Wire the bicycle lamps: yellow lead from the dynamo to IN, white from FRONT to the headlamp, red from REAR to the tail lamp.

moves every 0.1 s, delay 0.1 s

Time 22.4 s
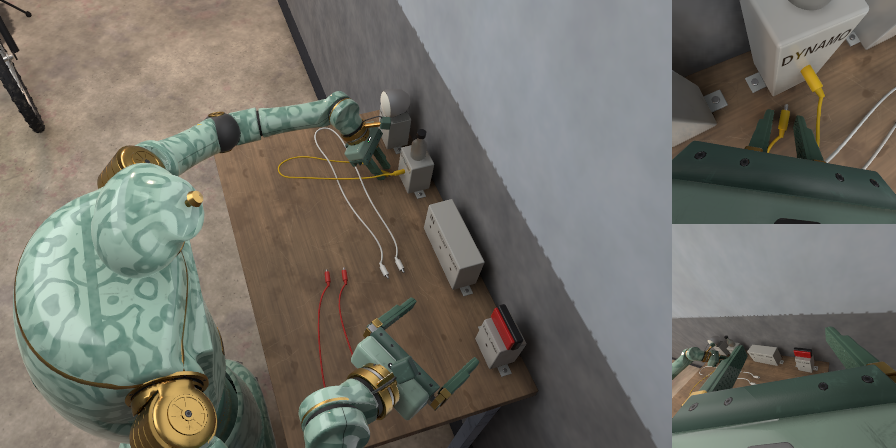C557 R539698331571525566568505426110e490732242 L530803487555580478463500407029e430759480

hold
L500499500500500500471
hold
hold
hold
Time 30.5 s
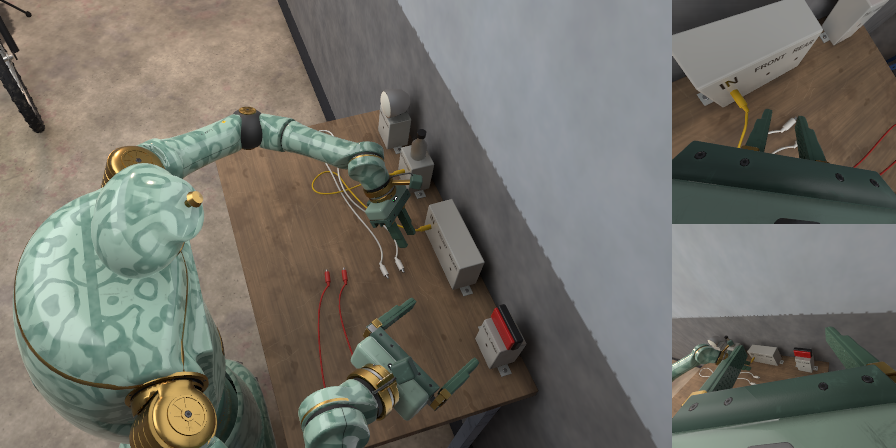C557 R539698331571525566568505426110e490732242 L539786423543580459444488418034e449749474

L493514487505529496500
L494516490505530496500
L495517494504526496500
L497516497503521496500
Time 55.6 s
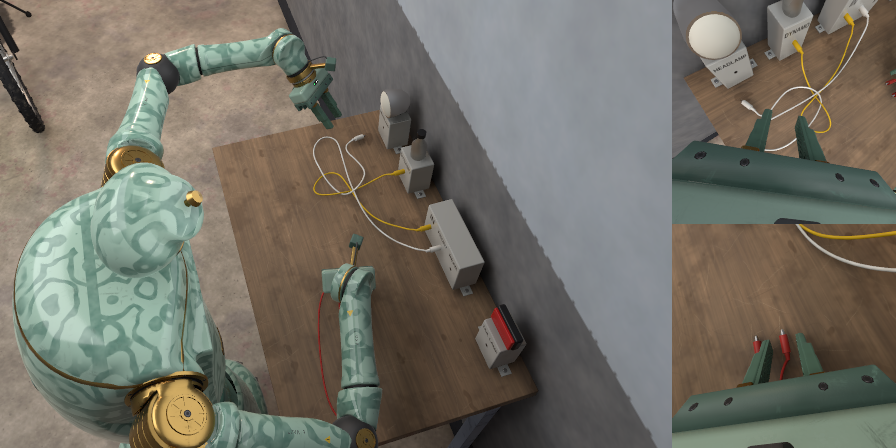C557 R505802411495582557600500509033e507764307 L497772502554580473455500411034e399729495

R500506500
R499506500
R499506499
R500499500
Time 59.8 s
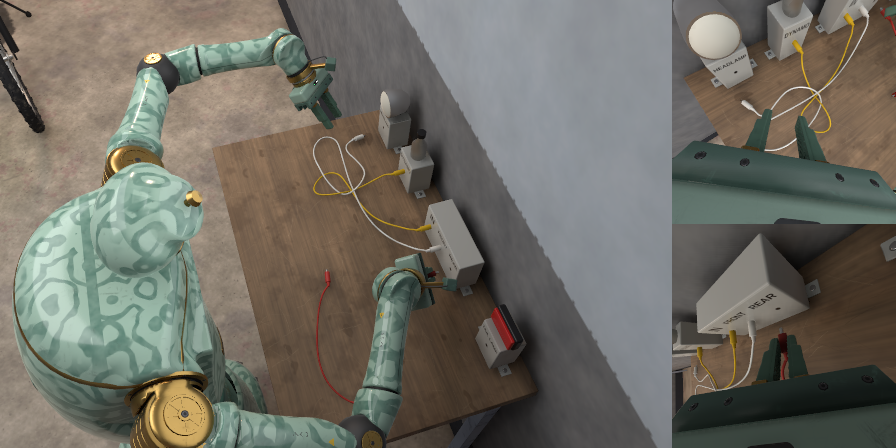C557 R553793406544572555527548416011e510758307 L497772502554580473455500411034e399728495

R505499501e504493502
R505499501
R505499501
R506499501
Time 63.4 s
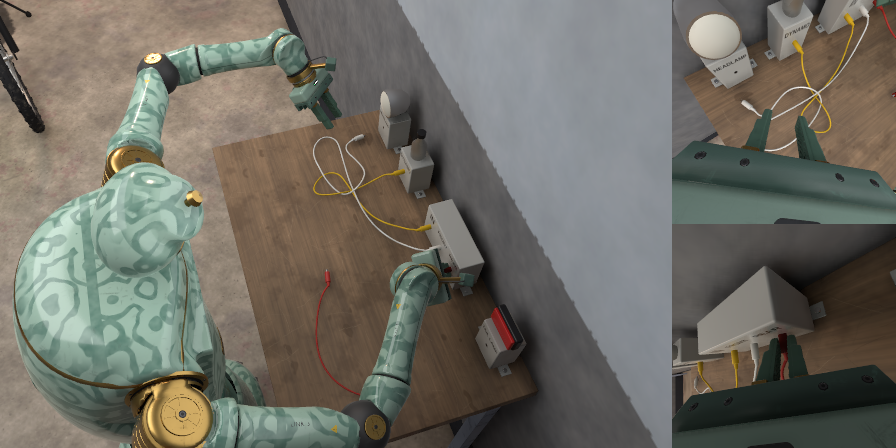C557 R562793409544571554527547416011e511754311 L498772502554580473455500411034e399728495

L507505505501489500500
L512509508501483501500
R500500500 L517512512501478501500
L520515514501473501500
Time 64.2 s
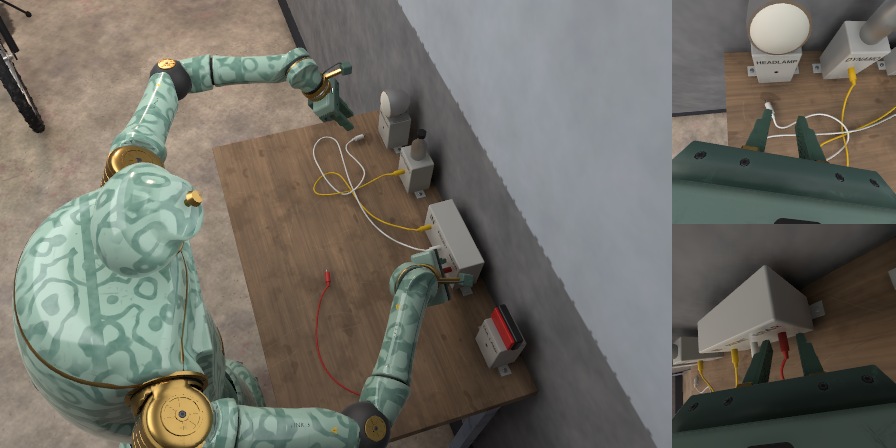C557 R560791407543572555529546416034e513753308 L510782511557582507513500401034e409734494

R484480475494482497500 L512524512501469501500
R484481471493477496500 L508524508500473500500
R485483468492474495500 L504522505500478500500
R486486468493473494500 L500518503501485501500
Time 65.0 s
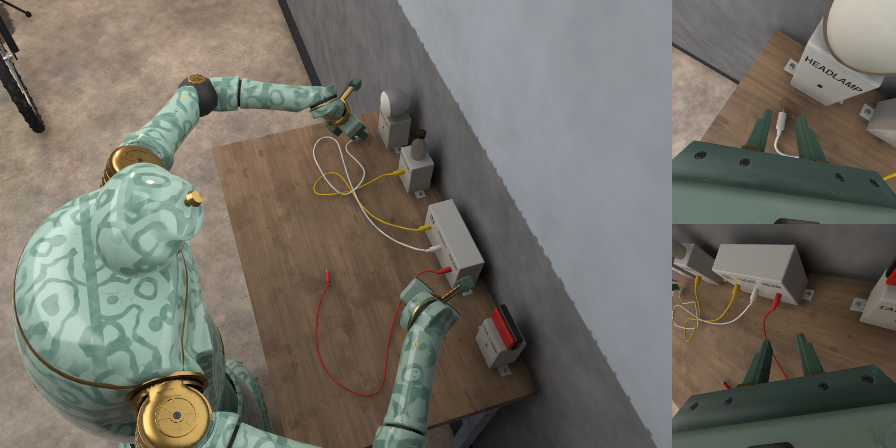C557 R549779384517578560582523447034e514739281 L514797516544584533561500420034e419741491

R488488468496472492500
R488488468497472491500
R489488469499474491500
R490490472499477492500
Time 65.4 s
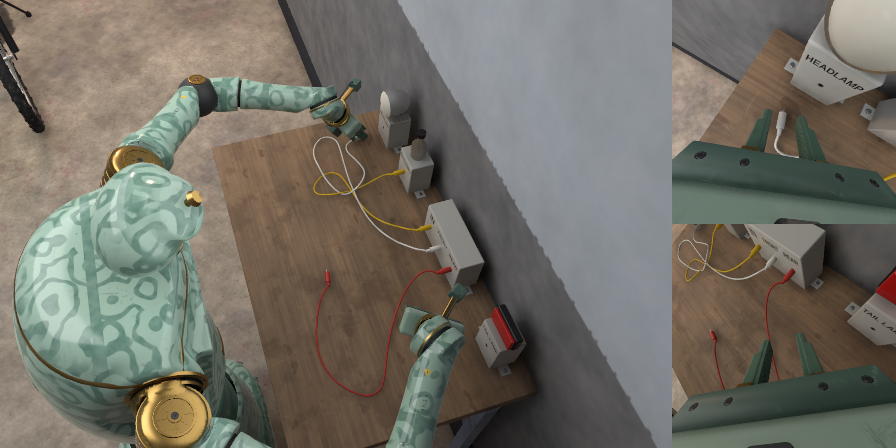C557 R545775370503580560598509482034e511735271 L514797516544584533561500420034e419741491

R492492478500481494500
R495494485500486495500
R497496489500491497500
hold
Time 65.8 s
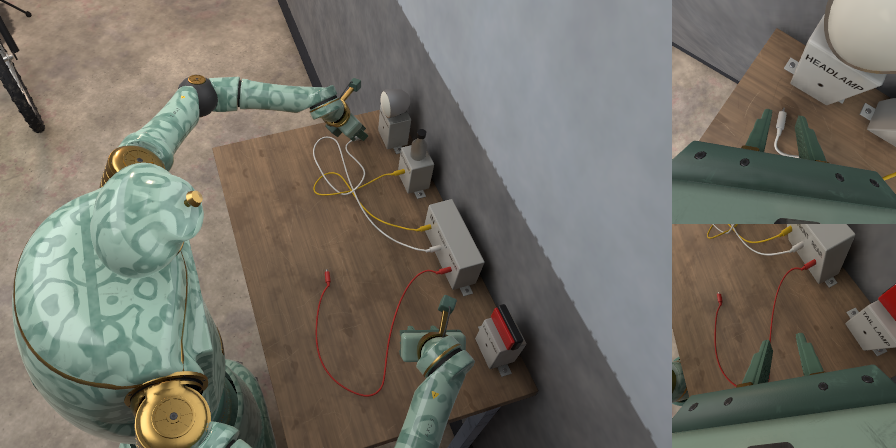C557 R542772362496580560600501506034e509733266 L514797516544584533561500420034e419741491

R498499498500498500500
hold
R499499500500500500500
hold
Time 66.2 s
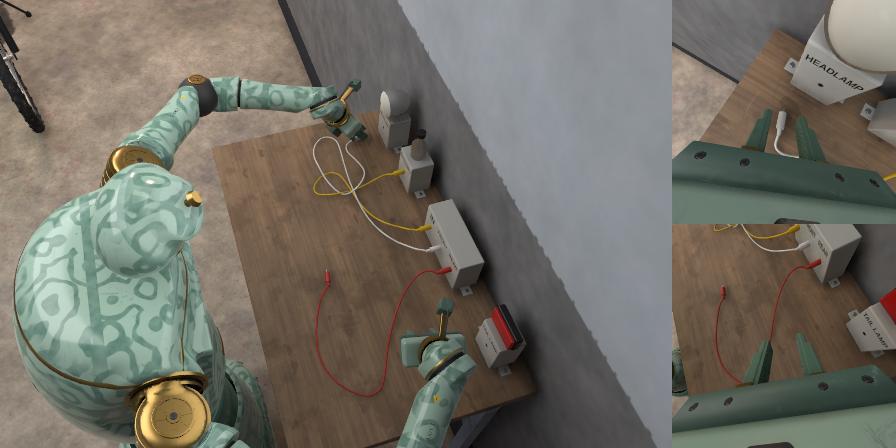C557 R542771361495580560600500509034e509733266 L514797516544584533561500420034e419741491

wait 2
L500502500
L500504500
L499505500
L499505501
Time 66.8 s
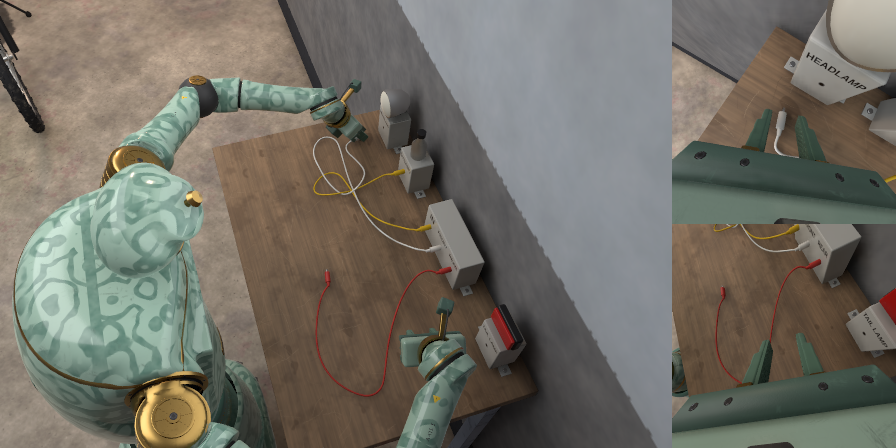C557 R542771361495580560600500509034e509733266 L514798516543584533560500420034e419741491

L499505501
L500506500
L500505500
L499505500
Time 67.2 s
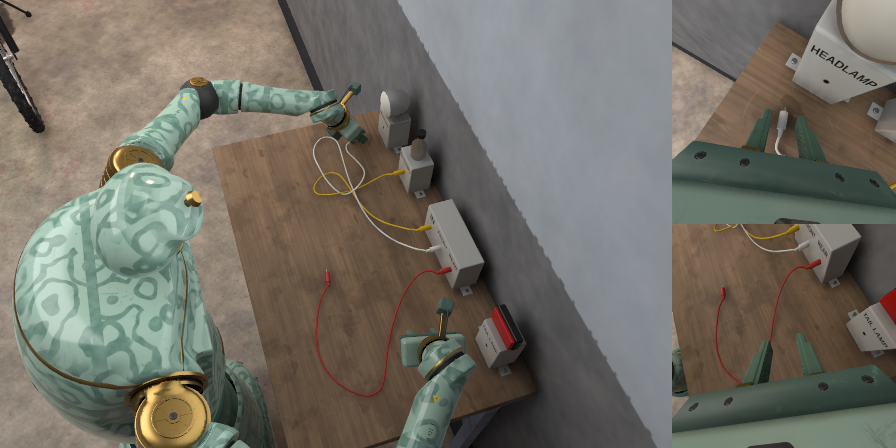C557 R542771361495580560600500509034e509733266 L514801516543584533561500420034e419742490

L499505500
L499506500
L500506500
L500505500
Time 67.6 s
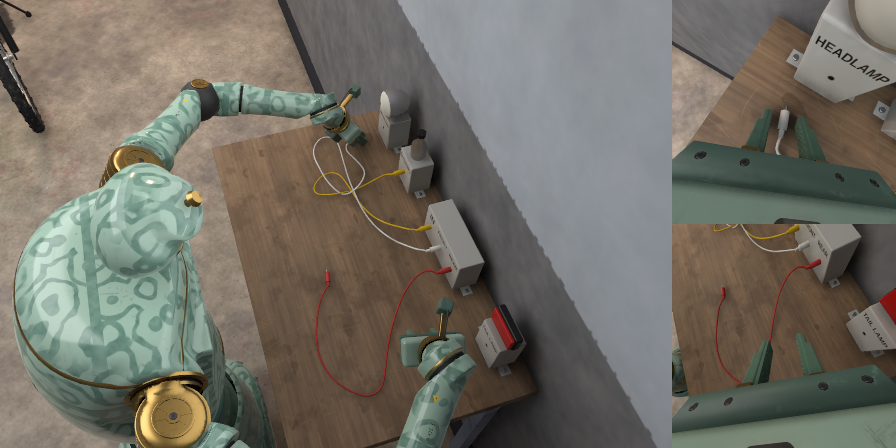C557 R542771361495580560600500509034e509733266 L514803517544584533561500420033e420743490

L500499500
hold
hold
hold
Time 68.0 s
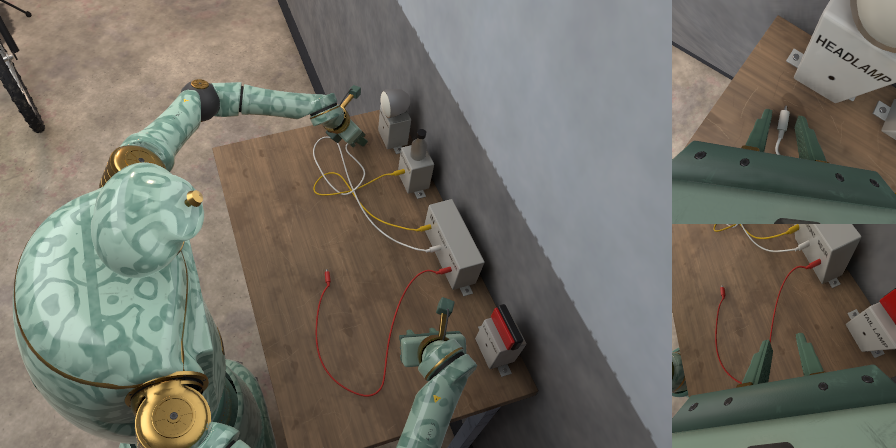C557 R542771361495580560600500509034e509733266 L514803517544584533561500420034e420743490

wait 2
L500500500500500500466
hold
L499499499
hold
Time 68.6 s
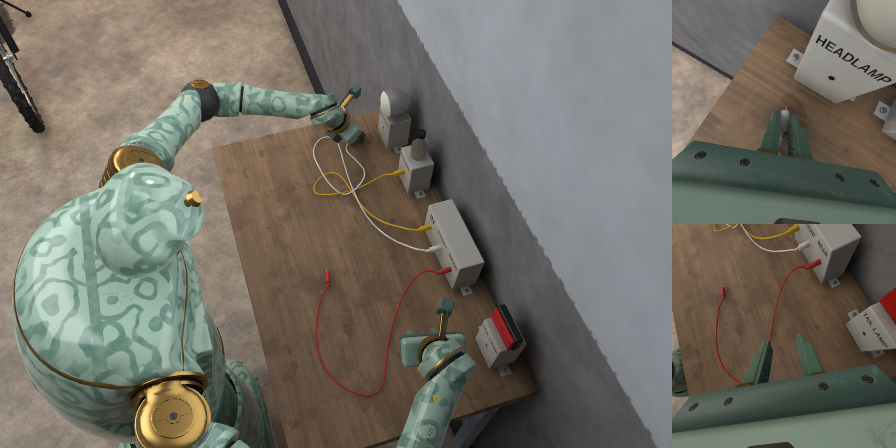C557 R542771361495580560600500509034e509733266 L514803517544584533561500420011e420743490

hold
hold
L501495500498502498500
L502490499497504495500
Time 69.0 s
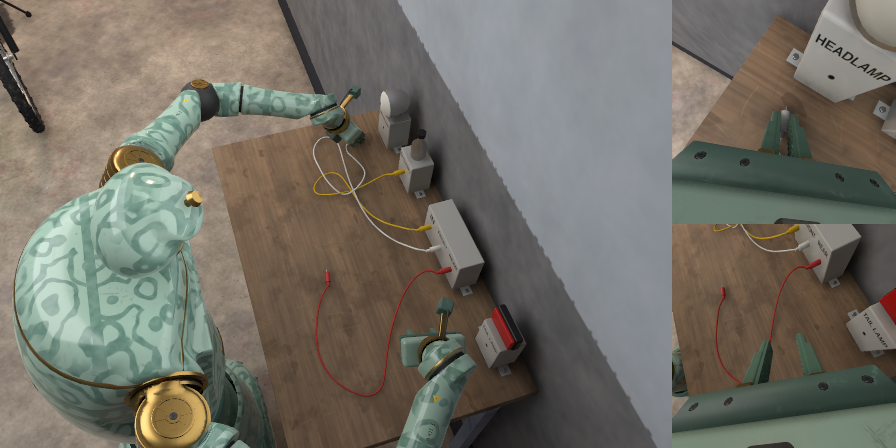C557 R542771361495580560600500509034e509733266 L515803516544584532560499420011e419743490

L502485498496507492500
L503483497494508490500
L505483497493509489500
L506486496493510488500
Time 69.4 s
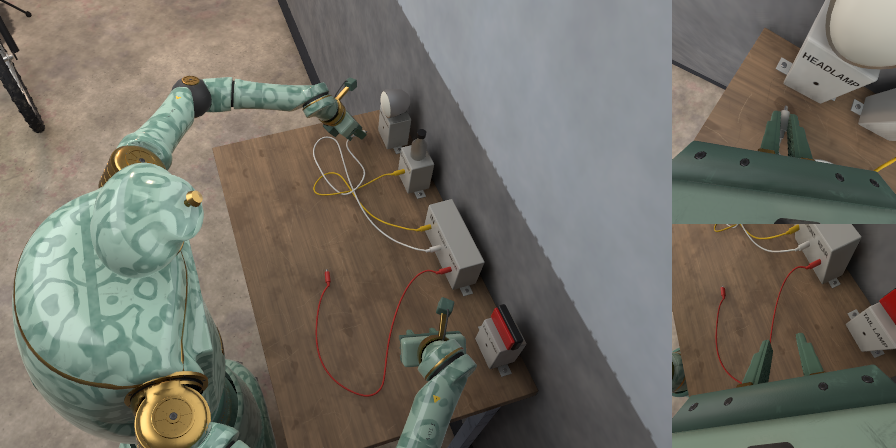C557 R542771361495580560600500509034e509733266 L516796515558579521550486415011e414742491

L507489496493510489500
L507492496492509489500
L507495496493508491500
L506497497495506492500
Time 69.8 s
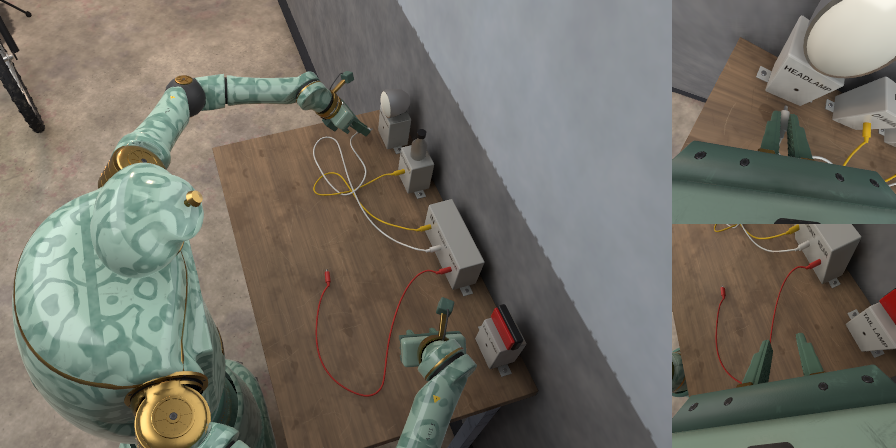C557 R542771361495580560600500509034e509733265 L519793514571570505535471411011e411743492

L505499497496504495500
L503499498498503497500
L501499499499502498500
L500499500
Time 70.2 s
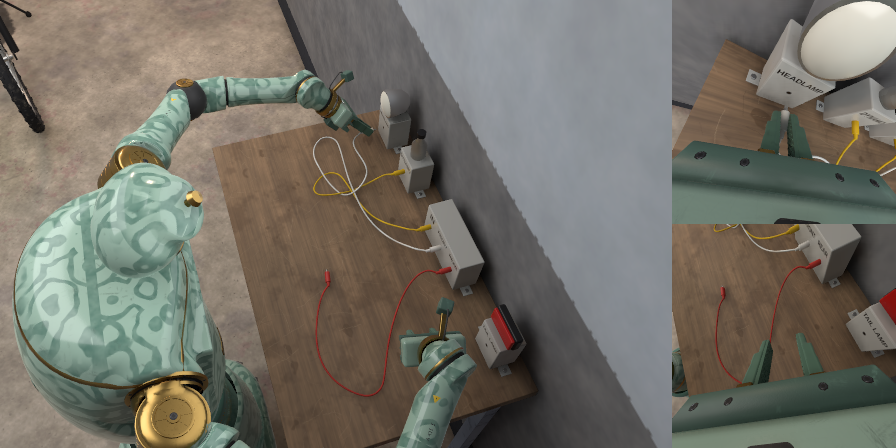C557 R542771361495580560600500509034e509733266 L521792513575566499529466411011e411744491

hold
hold
hold
L502499500
L505499501
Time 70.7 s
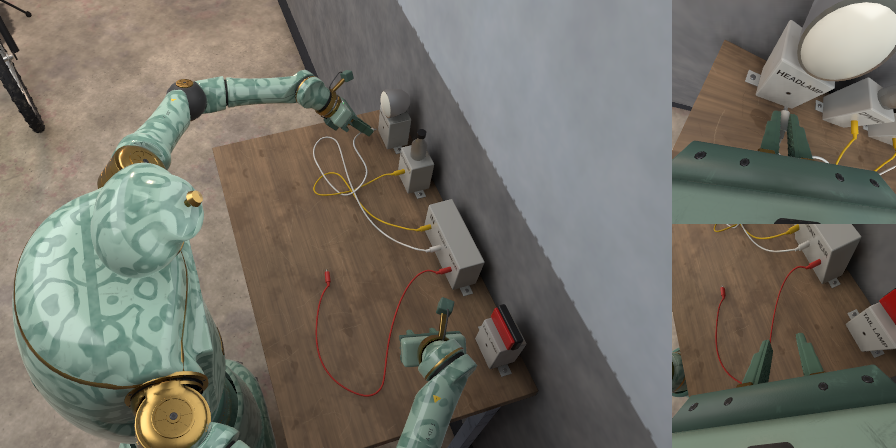C557 R542771361495580560600500509034e509733266 L521792514575566499529465411011e411744491

L506499501500499499500
L505500501
L505499501
L505499502
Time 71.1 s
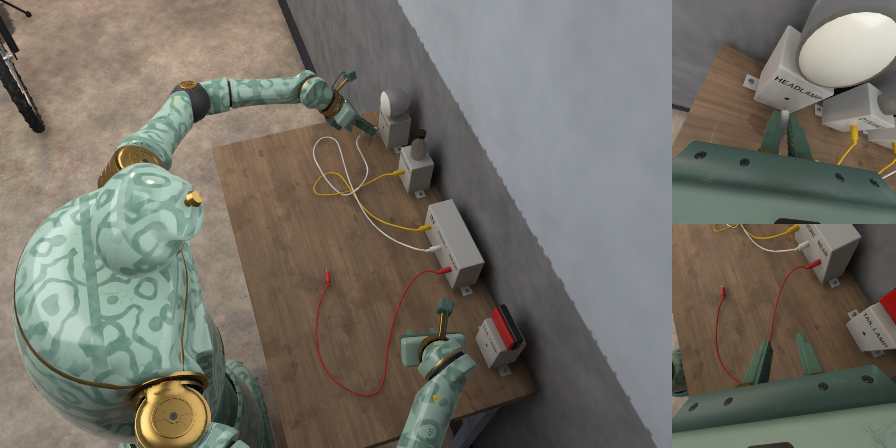C557 R542771361495580560600500509034e509733266 L524792514576565500530465411011e414745490

L506499502
L506499502
L505499501
L505500501
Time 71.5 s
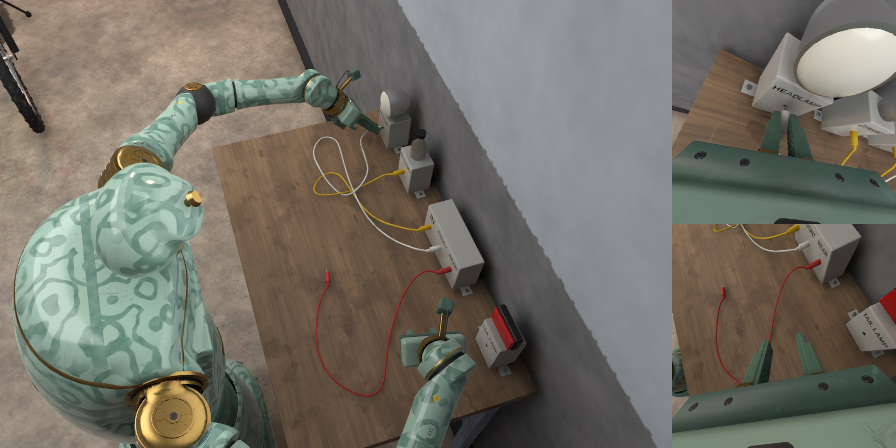C557 R542771361495580560600500509034e509733266 L526792515576566500530465411011e417746490

L506499501
L507499501
L509499502501500499500
L509499502
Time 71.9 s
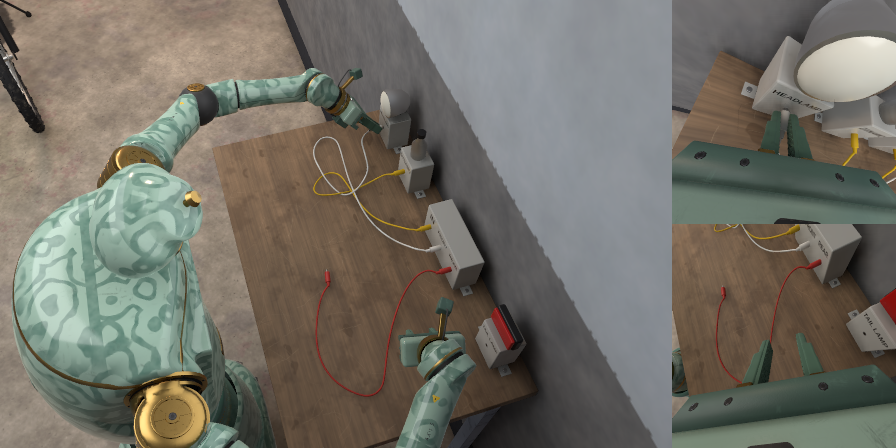C557 R541771361495580560600500509034e509733266 L527792516575566500530465411011e419746489

L511499503
L510499503
L500500500500499499500
hold
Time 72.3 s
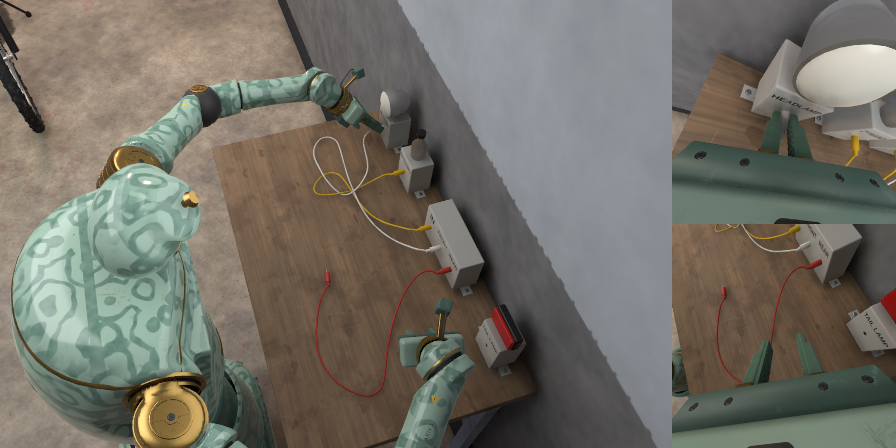C557 R541771361495580560600500509034e509733265 L528792516575566500530466411011e420746489

hold
hold
hold
hold
L501499499
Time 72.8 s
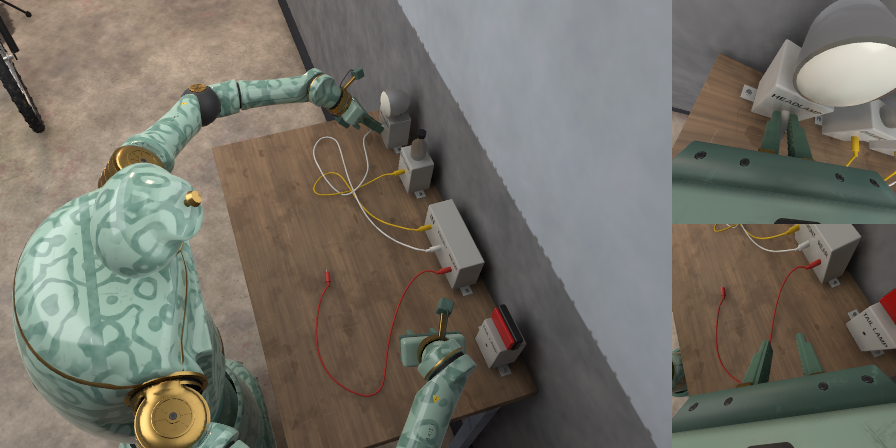C557 R542771361495580560600500509034e509733265 L528792516576566500530465411011e420746489

L499499498500500499500
hold
hold
hold
R492502507 L499499498500501500523
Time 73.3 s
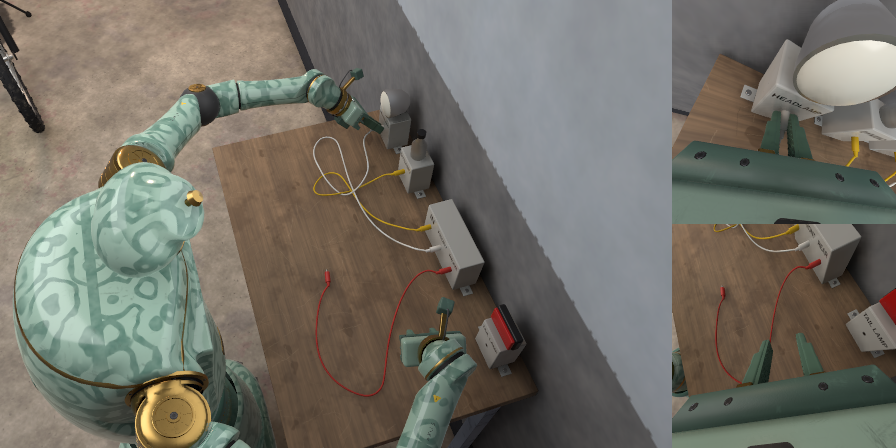C557 R542771361495580560600500509034e509733265 L528792516576565501530465411011e419746489

R483505516
R474508526
R469509532499500500500
R466511535
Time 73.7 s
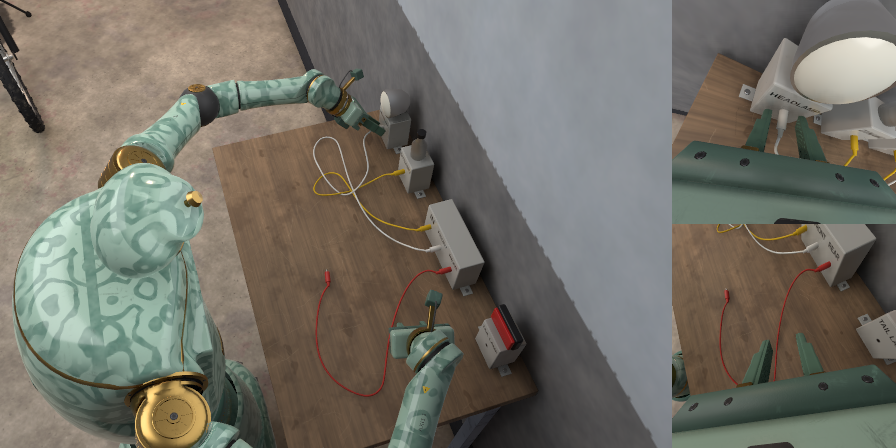C557 R534774369495580560600500509034e511735270 L528792515576565500529466411034e419746489

R465511536 L498499500
R465511536 L491493499501504501500
R465510536499500499500 L483486498503508503500
R465511535 L476481496505513504500
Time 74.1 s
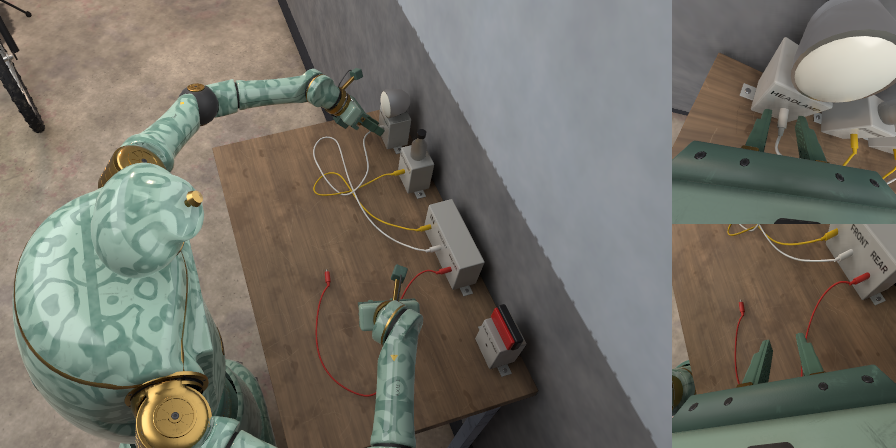C557 R520779384495581559600500508034e515739282 L525790515575566498527467410034e416744490

R465510535 L474481493506516505500
R466511535 L475482490506518505500
R466511535500499500500 L476484489506519504500
R468517533 L478485489507518504500
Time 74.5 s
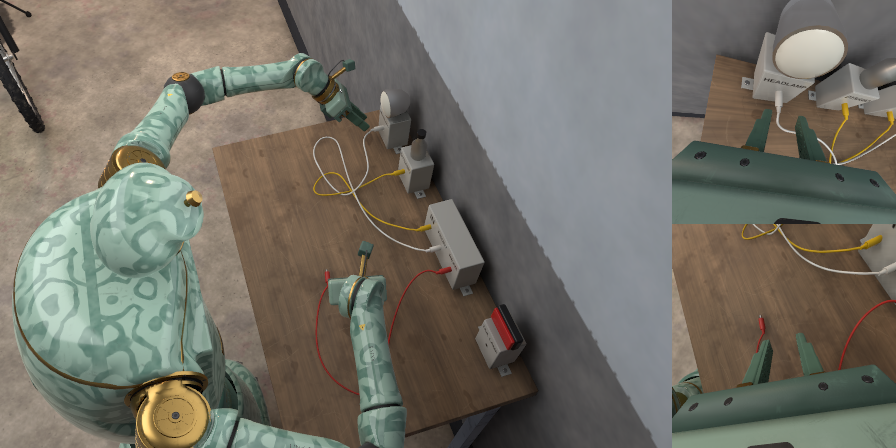C557 R505784399495581558600500509034e516743297 L515783512569571488508476403034e409738493

R472522529499500500500 L479486489507518503500
R480527519 L480487488507519503500
R489527510 L480487488507519503500
R496522503 L481487488508518502500
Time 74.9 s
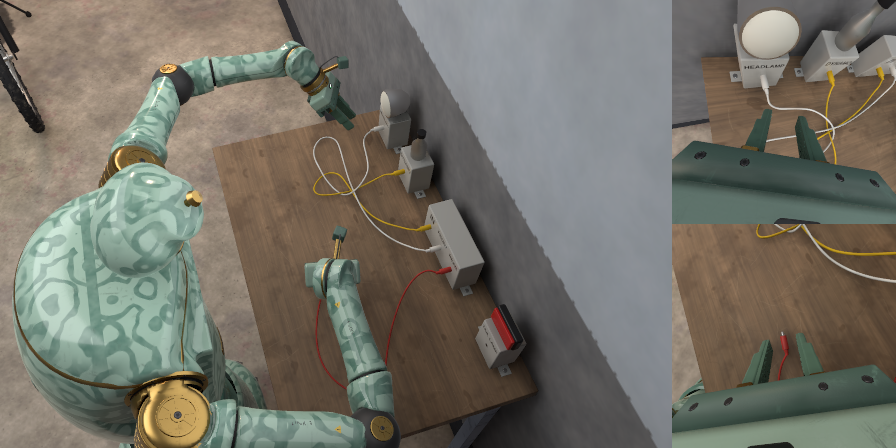C557 R495793409495582557600500509034e514749308 L507778508562576479483487402034e404734494

R499515500 L481487488508518501500
R499507499 L483489490507516501500
L486491493505512501500
L490494495503509500500
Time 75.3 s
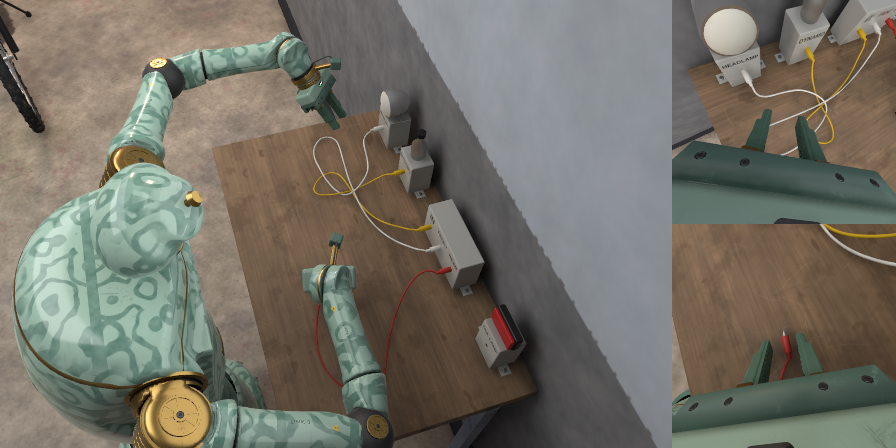C557 R494799410495582557600500509034e513752308 L499773503555579474461497408034e400731494

L494496497502506500500
L497498497501503500500
hold
R500500500
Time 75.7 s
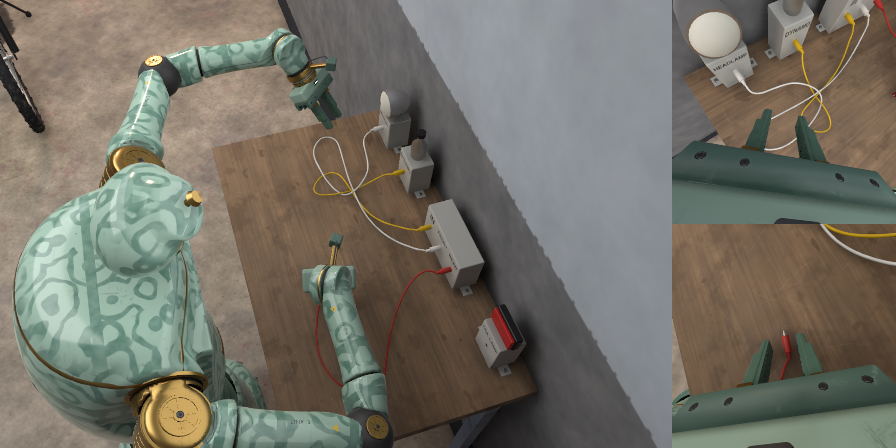C557 R495799410495582557600500509034e513752308 L497772502553580473455500411034e399730494

hold
hold
R500502500
R500504500
R500505500 L499499500
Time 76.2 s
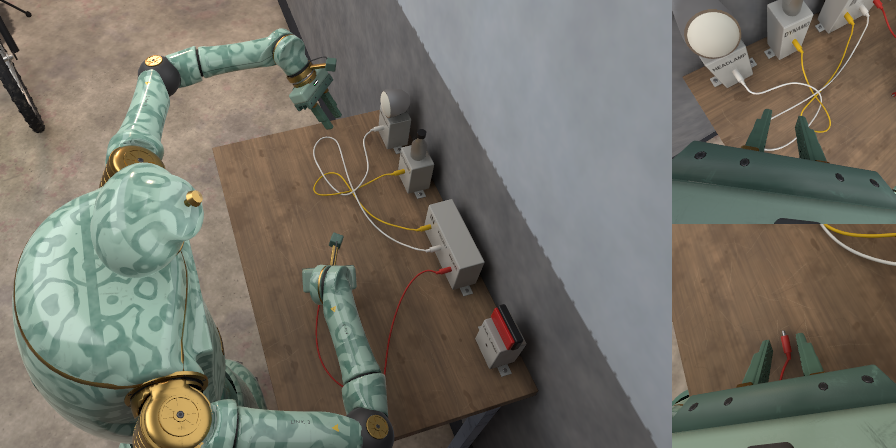C557 R495799410495582557600500509034e513752308 L497772502553580473455500411034e399730494

R500505501
R500506501
R500506500
R500505500
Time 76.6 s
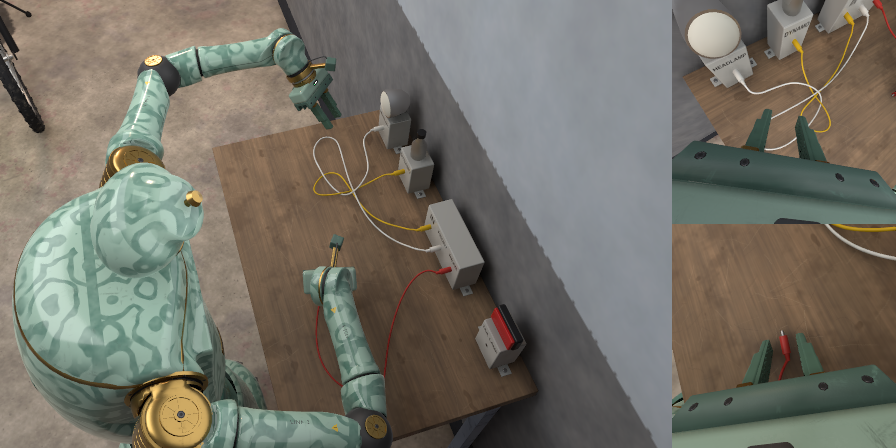C557 R495802410495582557600500509034e512754308 L497772502553580473455500411034e399730494

R500505500
R499505500
R499506499
R500506499
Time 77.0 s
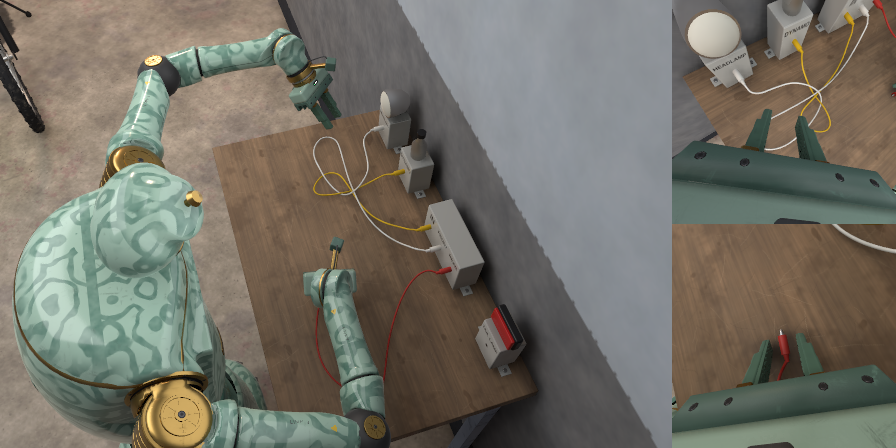C557 R495804410495582557600500509034e512755308 L497772502553580473455500411034e399730494

R500500500
hold
hold
R499500499
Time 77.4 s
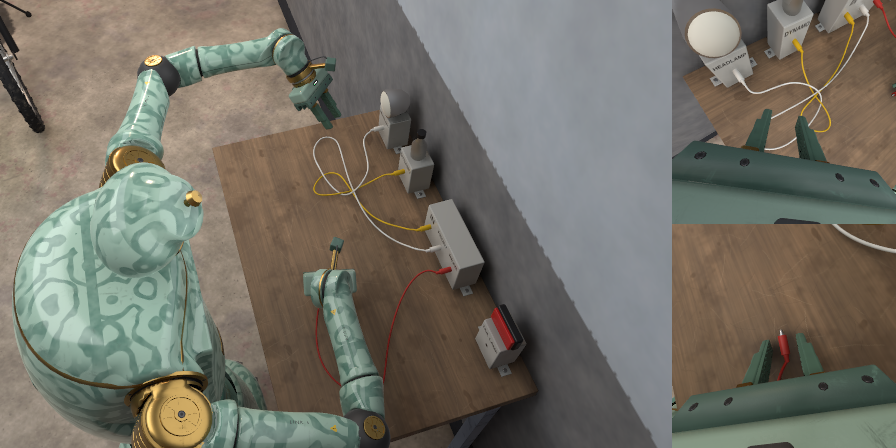C557 R495804410495582557600500509034e511755308 L497772502553580473455499411034e399730494

hold
hold
R500500499500500500466
R500499499
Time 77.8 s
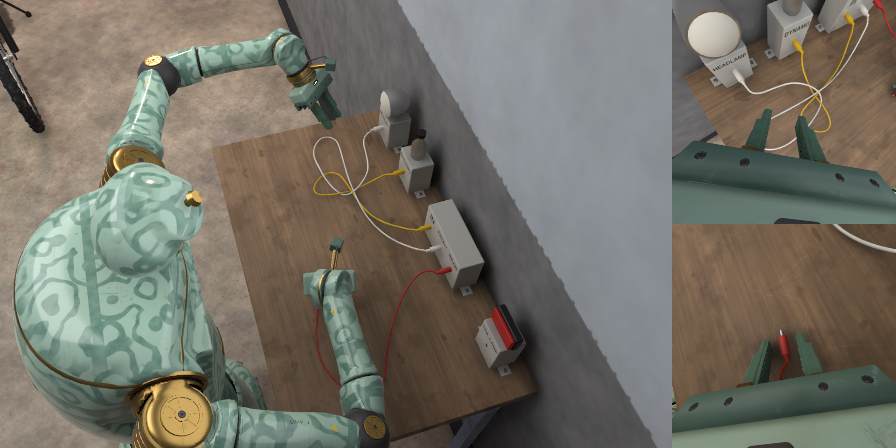C557 R495804410495582557600500509026e512755308 L497772502553580473455500411034e399730494

hold
R499499500
hold
hold
R500487500500502500500
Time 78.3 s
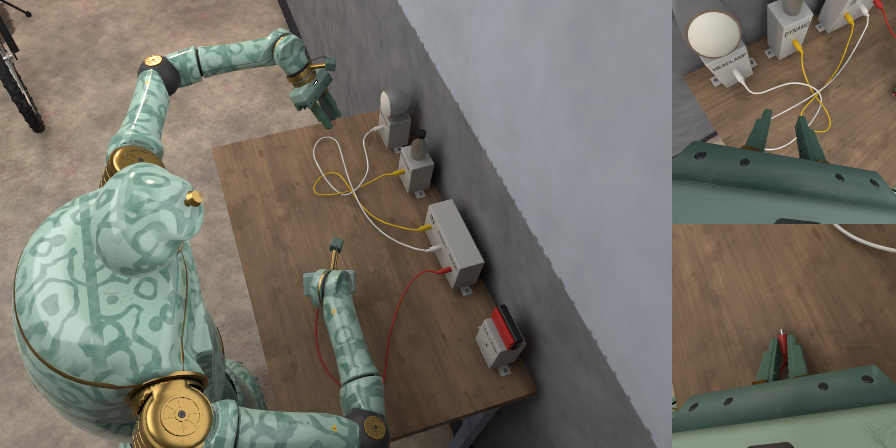C557 R495804410495582557600500509011e512755308 L497772502553580473455500411034e399730494

R502475499500505501500
R509465493500510503500
R517464487500515504500
R526474480500517504500
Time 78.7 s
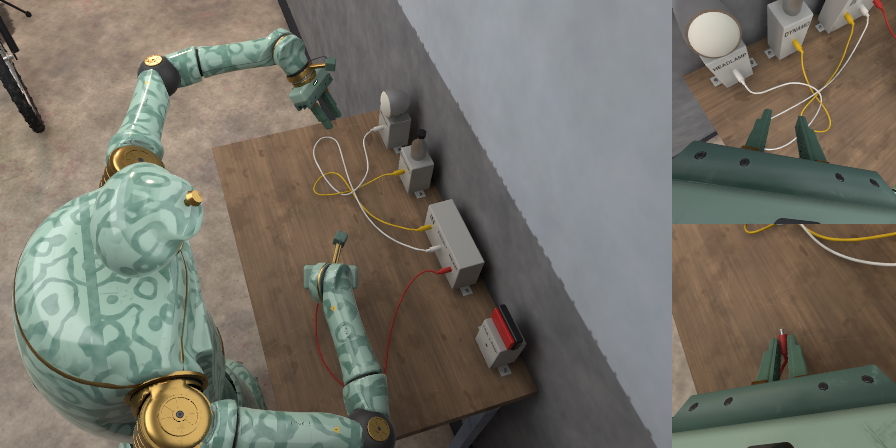C557 R498792408500582558600503495011e514749305 L497772502553580473455500411034e399730494

R532487476500518504500
R535495473501519505500
R536498472501519505500
R536499471501518504500
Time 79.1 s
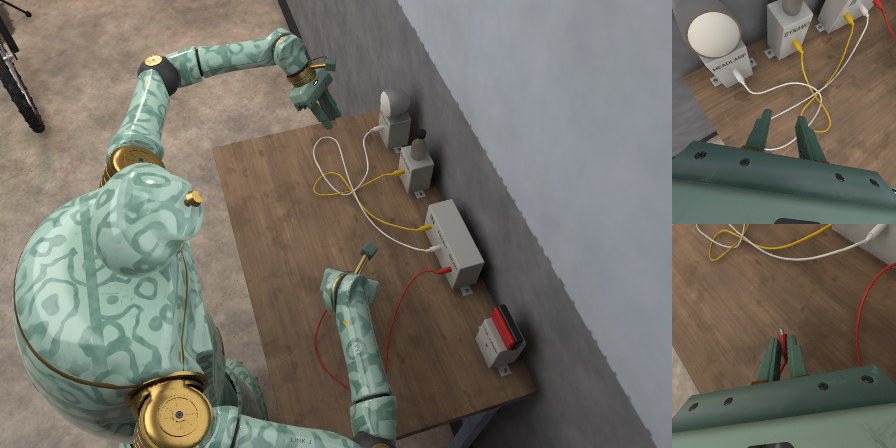C557 R513788397510581557595510469011e514748294 L497772502553580473455500411034e399730494

R537499471501518504500
R537499471502519504500
R536499471503519504500
R536499471503519504500
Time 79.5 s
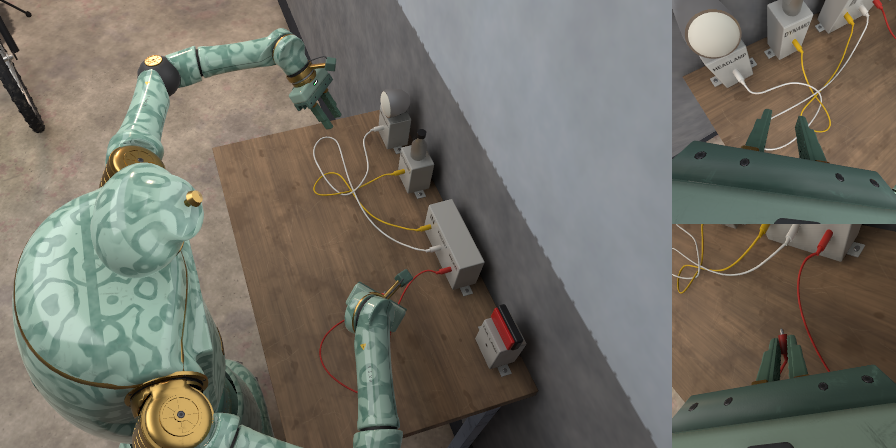C557 R528788385520581556582517446011e512749283 L497772502553580473455500411034e399730494

R537498471503518503500
R537498472503518503500
R536499471503519503500
R537499471503519503500
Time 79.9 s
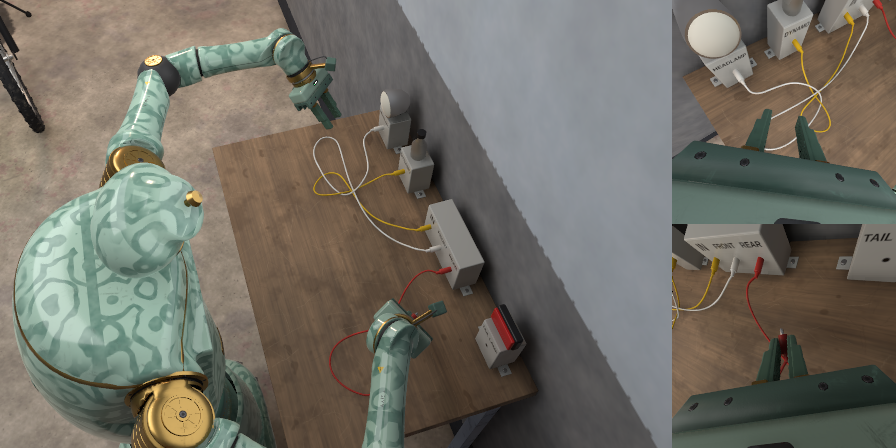C557 R544787373530580553564524427011e509749275 L497772502553580473455500411034e399730494

R537499471504519502500
R537501473504518502500
R537504476504518502500
R533508485503516502500
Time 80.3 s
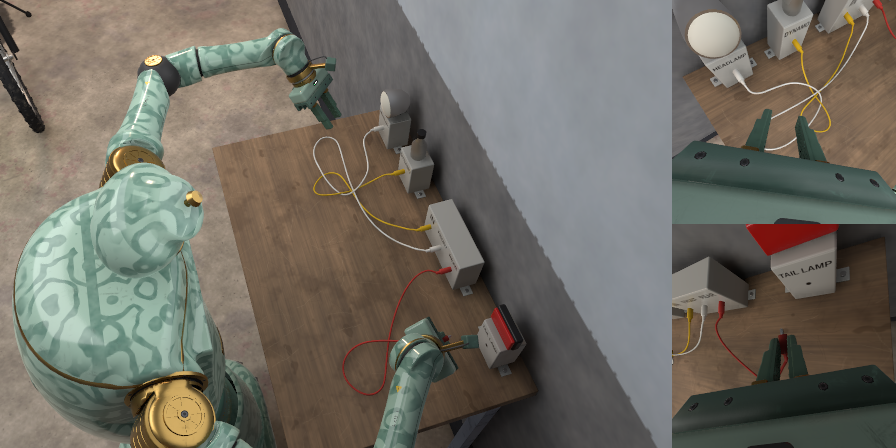C557 R559788362540578548542531415011e507749271 L497772502553580473455500411034e399730494

R527510493502513501500
R520510499502509500500
R512509501501505499500
R505505501
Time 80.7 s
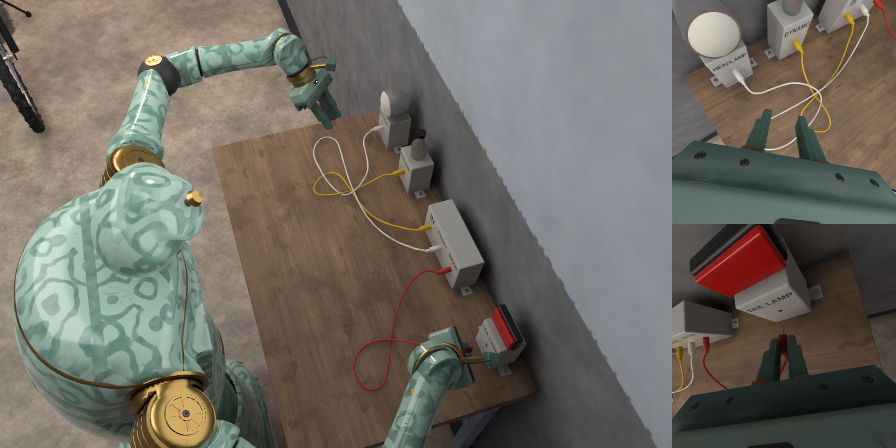C557 R568792361545577544530534411011e507752274 L497772502553580473455500411034e399730494

R501501500500501500500
R500499500
hold
hold
R502500501
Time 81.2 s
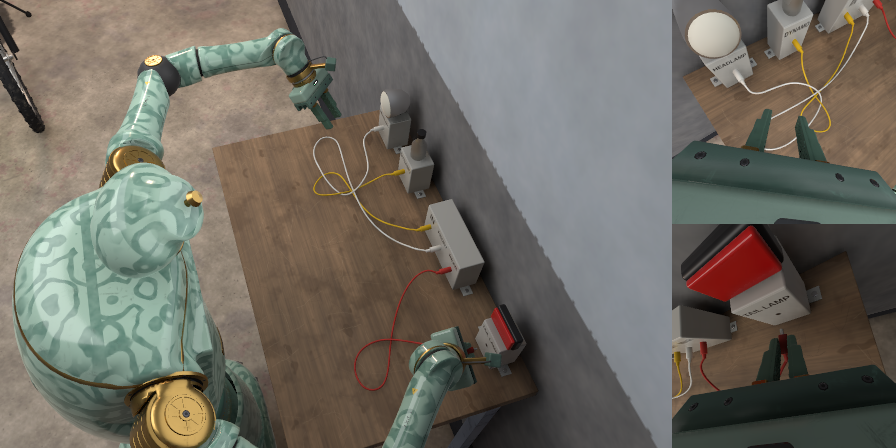C557 R569792361546577544529534410011e507752274 L497772502553580473455500411034e399730494

R504500502
R505500502500500499500
R505499502
R505499502501501499500
